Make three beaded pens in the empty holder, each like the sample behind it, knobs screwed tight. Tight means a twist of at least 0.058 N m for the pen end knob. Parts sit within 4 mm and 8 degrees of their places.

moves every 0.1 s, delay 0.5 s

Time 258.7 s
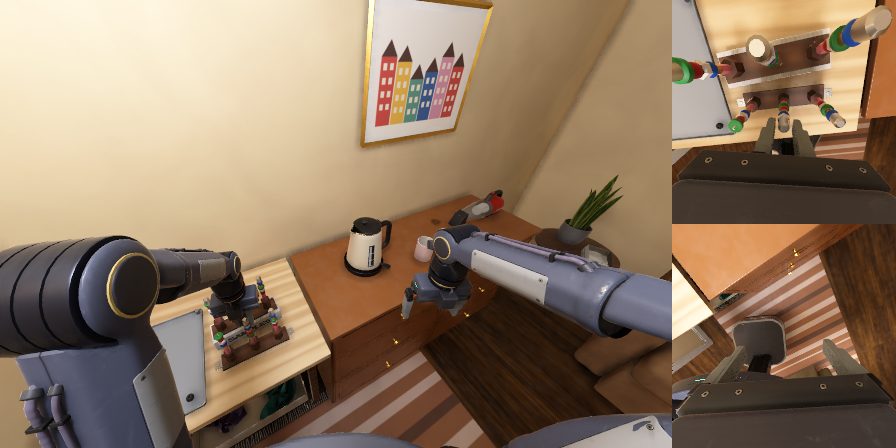C537 R558630329500600500600500504110e577542259 L435655339501600500590500544024e445544283

L500501500500449500500
L500501499499449500500
L500501499499448500500e529509505
L500501499500448500500
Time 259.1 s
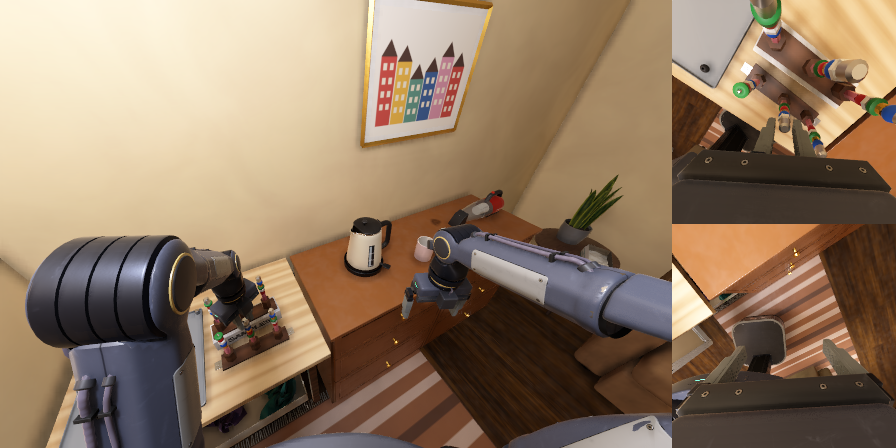C537 R558630329500600500600500504110e577542259 L434655339501600500532500595024e454545285

L500501499500449500500
L499501499500451500500
L499501499500467500500
L500501499500487500500
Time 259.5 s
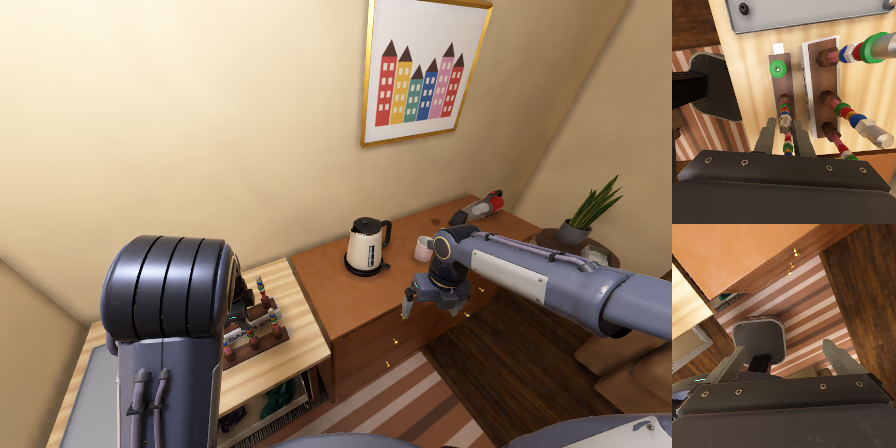C537 R558630329500600500600500504110e577542259 L434655339501600499455501589024e466549287

hold
hold
L500501499500501500476
hold
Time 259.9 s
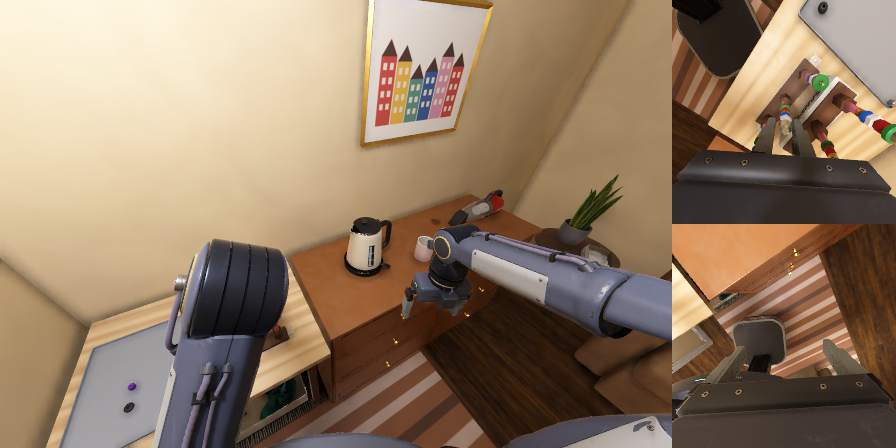C537 R558629329500600500600500504110e577542259 L434655339501600500407501536024e475553290

hold
hold
L499501499500501500500
L499501499500518500500
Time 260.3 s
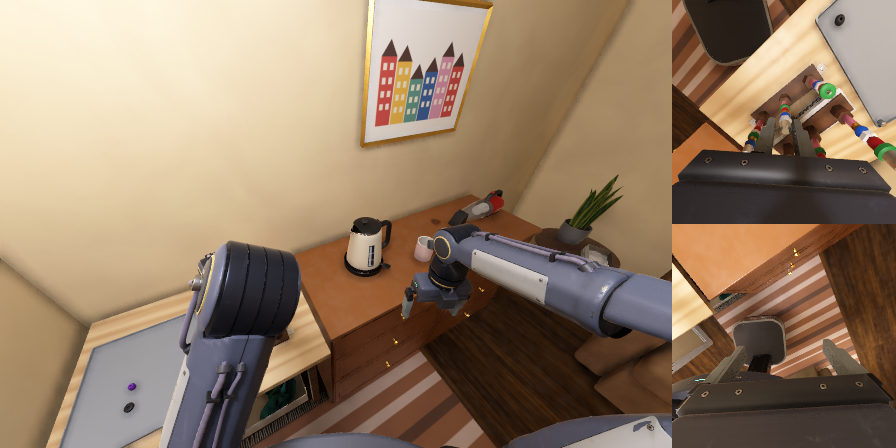C537 R558629329500600500600500504110e577542259 L435655339501600500405501530024e476553290

L499501499501539500500
L499501499501549500500
L500501499501551500500
L500501500500551500500
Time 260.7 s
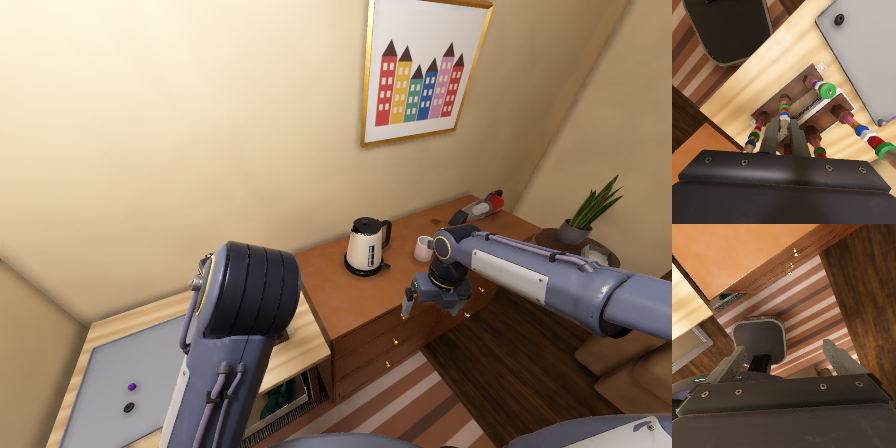C537 R558629329500600500600500504110e577542259 L435655339501600500405501531015e476553290

L500501499500551500500
L500501499501551499500e476492492
L499501499501552499500
L500501499501551500500
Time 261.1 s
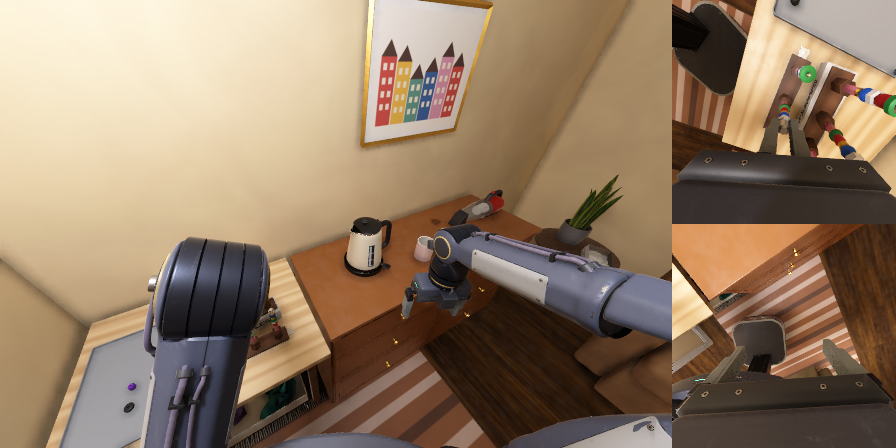C537 R558629329500600500600500504110e577542259 L435655339500600500446500584015e466548287

L500501499501551500500
L500500499501552500500
L500500500500551499500
L500501500500551499500
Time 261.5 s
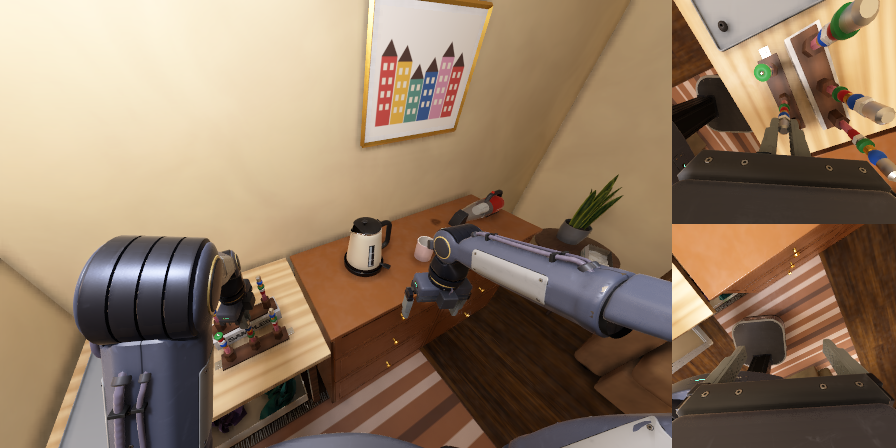C537 R558629329500600500600500504110e577542259 L435655339501600500521500598015e455545285

L500501499501551499500
L500500499501551499500
L500500499501552500500
L500501499501551500500e487499495
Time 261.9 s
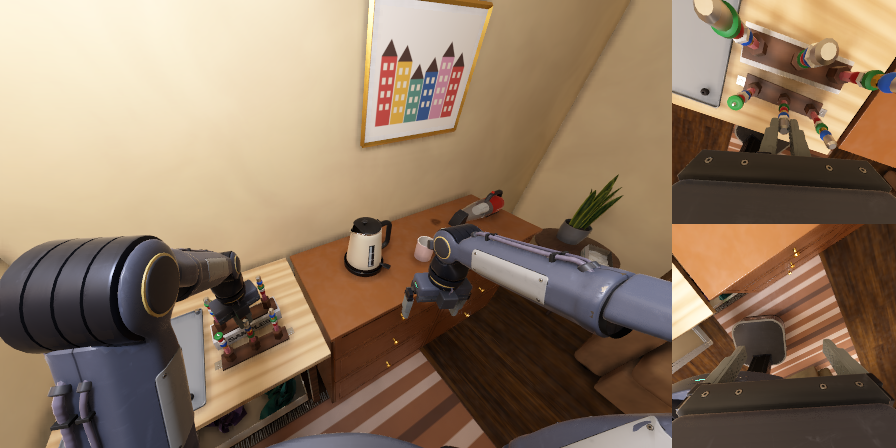C537 R558629329500600500600500504110e577542259 L435655339501600500584500554015e445544283

L500501499501550499500
L500501499501551499500
L500501499501552499500
L501500499501552500500
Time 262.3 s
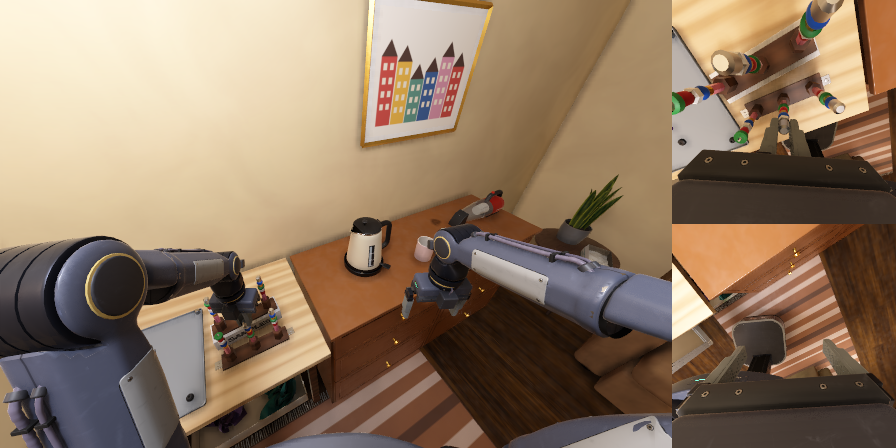C537 R558629329500600500600500504110e577542259 L435655339501600499597499478015e437544282

L501500499500552500500
L500501499500552500500
L500501499500552499500
L500501499501552499500e492501496
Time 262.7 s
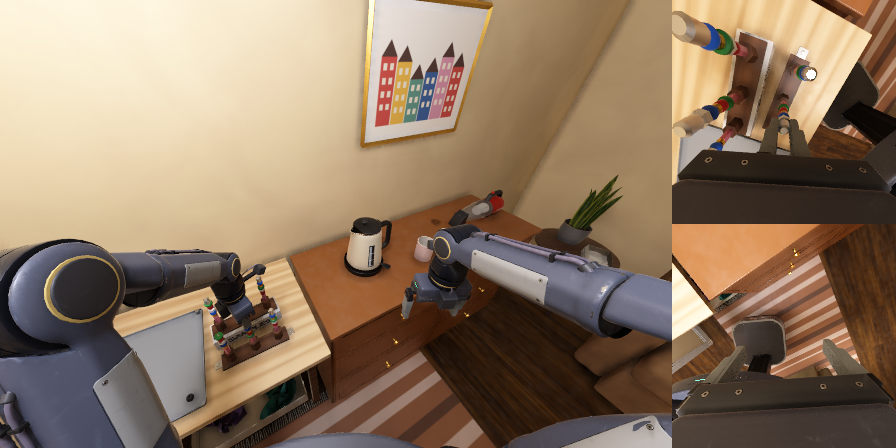C537 R558630329500600500600500504110e577542259 L434655339501600500554499416015e431545281

L500500499501552500500
L500500499501551500500
L500501499500552500500
L500501499500552499500
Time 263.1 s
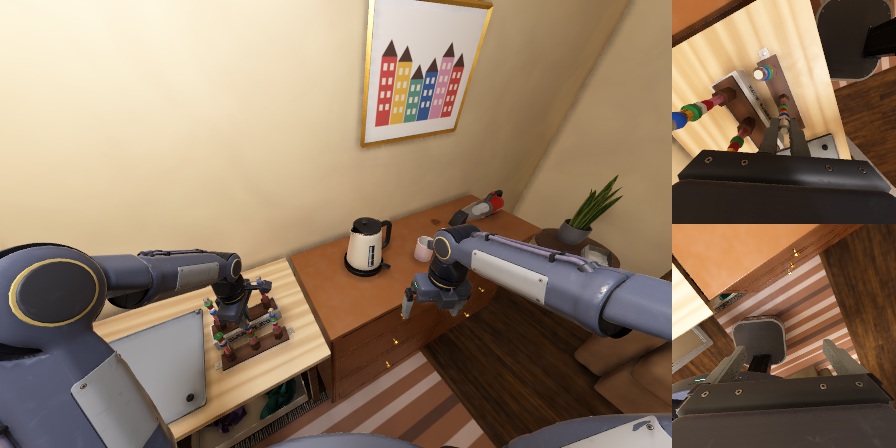C537 R558630329500600500600500504110e577542259 L435655339501600499479499402015e426546281

L500501499501550499500
L500501499501533500500
L500501499500513500500
hold
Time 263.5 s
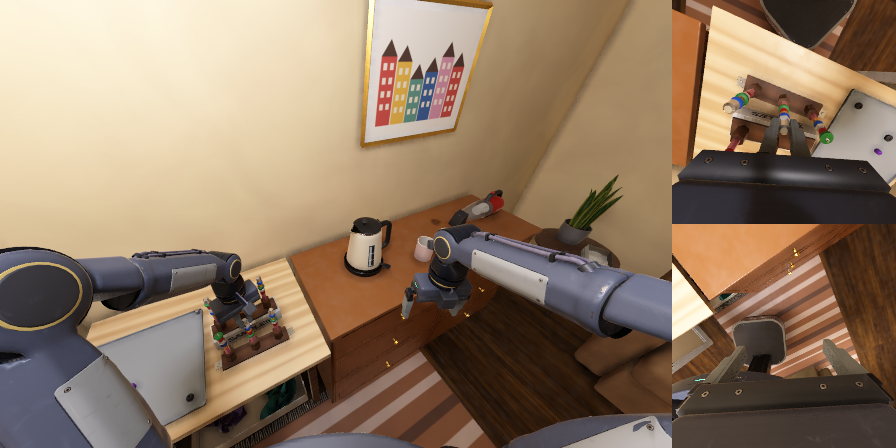C537 R558629329500600500600500504110e577542259 L435655339500600499416500447015e422547280

hold
L500500499501500500510
hold
hold
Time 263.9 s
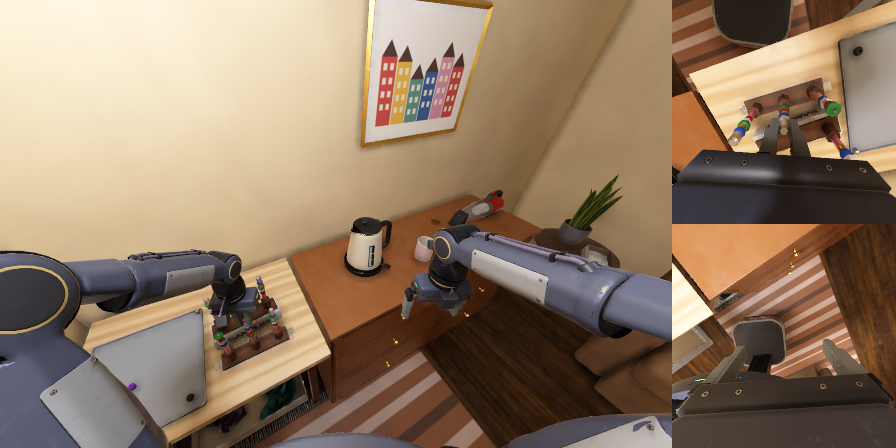C537 R558629329500600500600500504110e577542259 L435655339500600499400500494015e420548280

hold
L500501499500498500500
L500501499500482500500
L500501499500462500500
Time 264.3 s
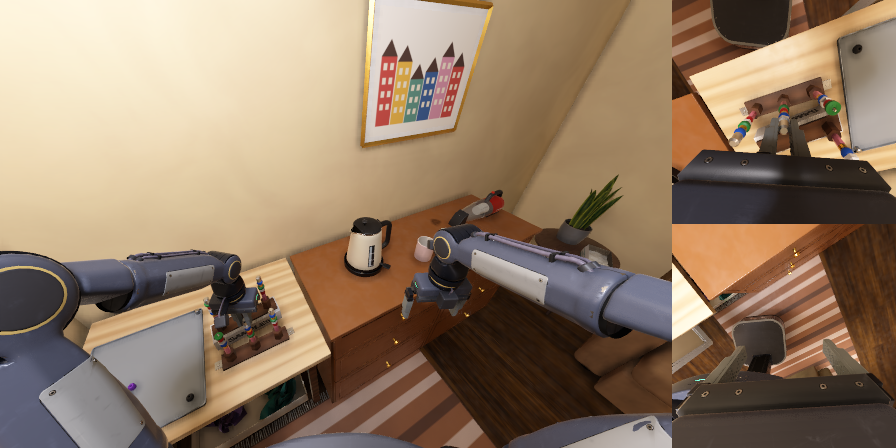C537 R558630329500600500600500504110e577542259 L435655339500600500400500494015e420548280

L501501499500451500500
L501501499499449500500e512495500
L500501499499448500500
L500501500500448501500
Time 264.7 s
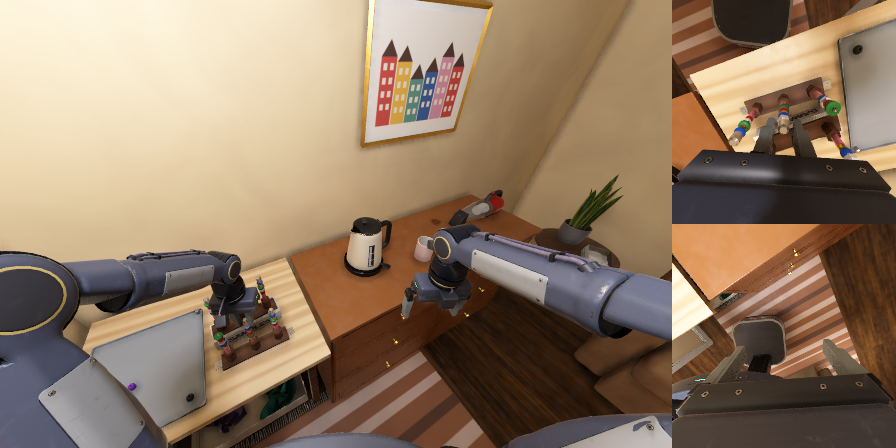C537 R558630329500600500600500504110e577542259 L434655339500600500402500483025e420548280

L500501499500449501500
L500500499500449500500
L500500499500448500500
L500501499500449501500
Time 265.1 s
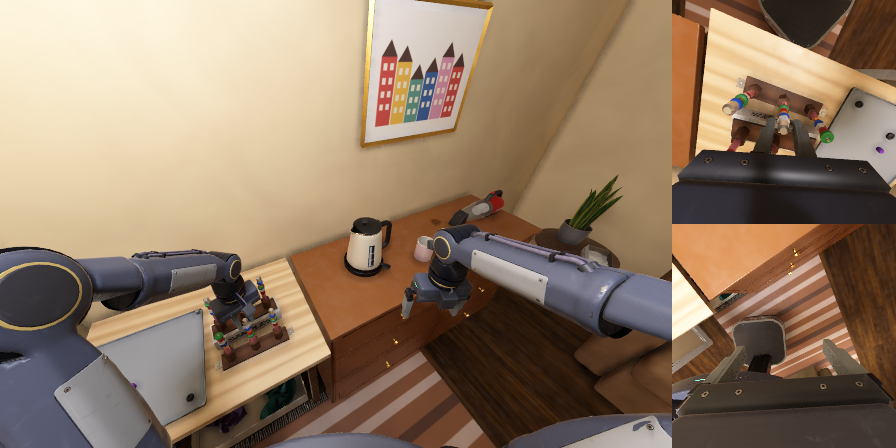C537 R558630329500600500600500504110e577542259 L435655339501600499441500419025e424547281

L500501499499448501500
L500501499499448500500e514497500
L500501499500448500500
L500501499500449501500
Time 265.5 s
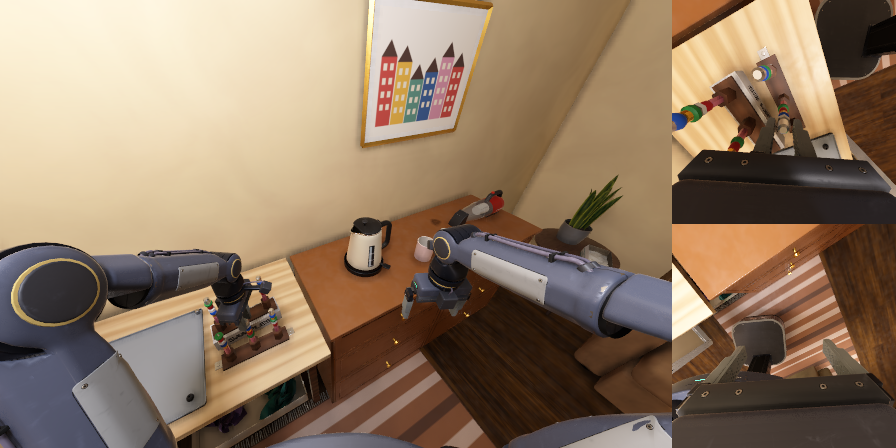C537 R558630329500600500600500504110e577542259 L435655339500600500515500401025e428546281

L500501498500448501500
L500501499500449500500
L500501499500448500500
L499501499500448500500e519499501
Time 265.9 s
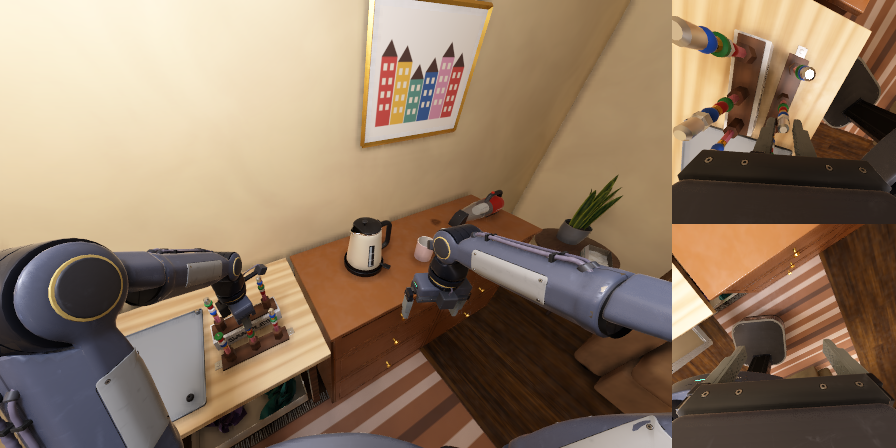C537 R558630329500600500600500504110e577542259 L435655339500600499581499441025e434545282

L500501499500448500500
L500500499499449500500
L500501499499448500500
L500501500500449501500
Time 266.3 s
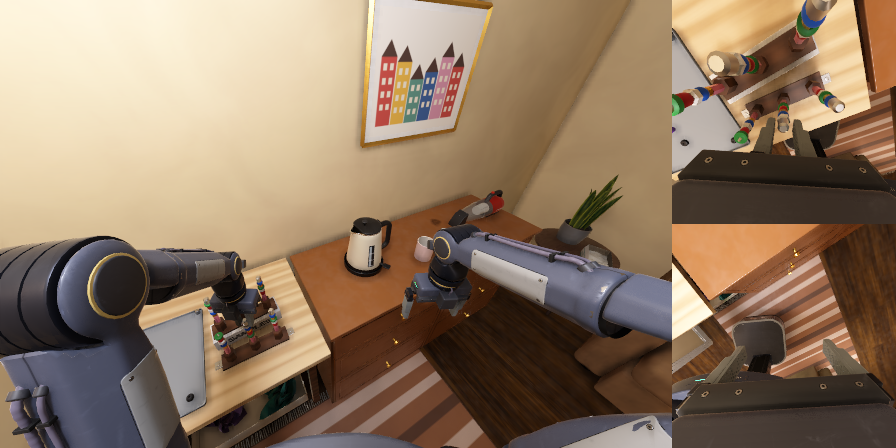C537 R558630329500600500600500504110e577542259 L435655339500600499599500516025e440544283

L500501499500449501500
L500501499500449500500
L500501499500449500500
L500501499500449500500e528507504
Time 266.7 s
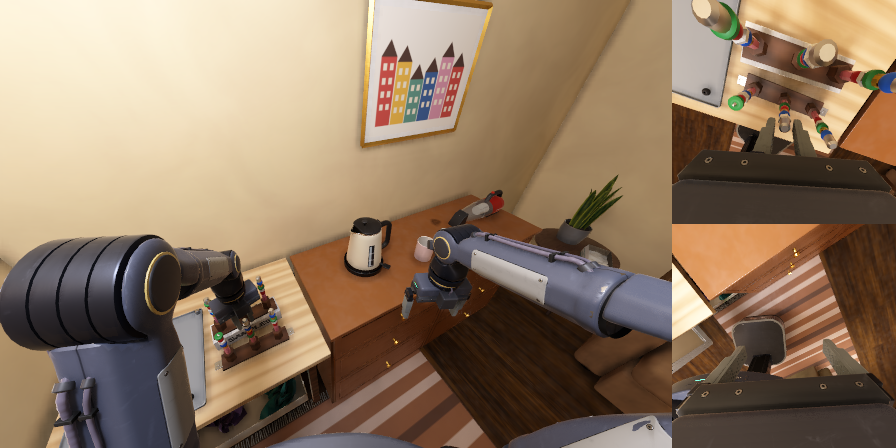C537 R558630329500600500600500504110e577542259 L435655339501600499558501582025e449545284

L500501499500449500500
L500501499499448501500
L499501499499448501500
L499501500500450500500
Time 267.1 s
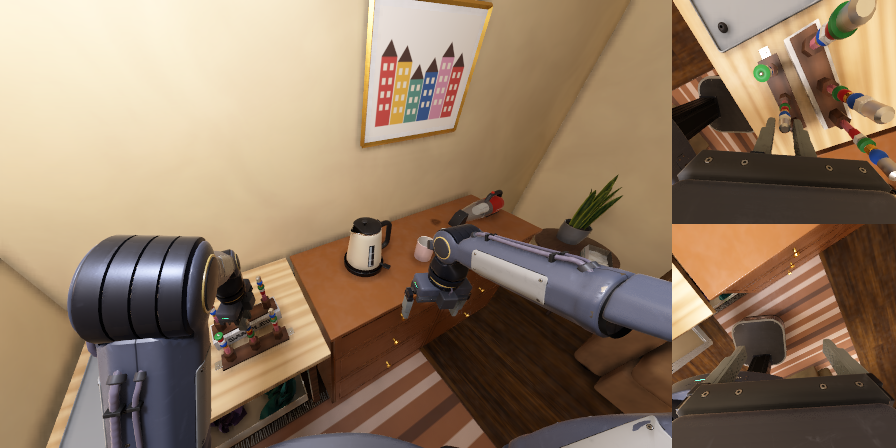C537 R558630329500600500600500504110e577542259 L435655339501600499483501599025e459546286

L500501499500467500500
L500501499
hold
L499501499501500500500
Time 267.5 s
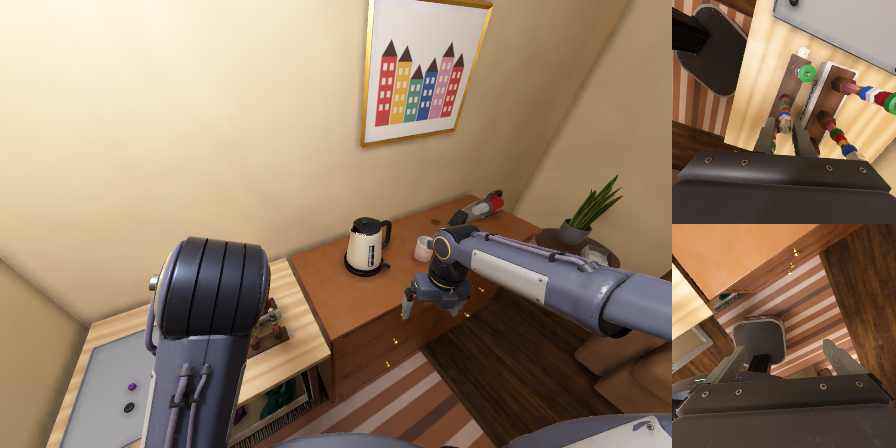C537 R558630329500600500600500504110e577542259 L435655339501600499418501557025e472551289

hold
L500501499
L500501500500501500475
hold
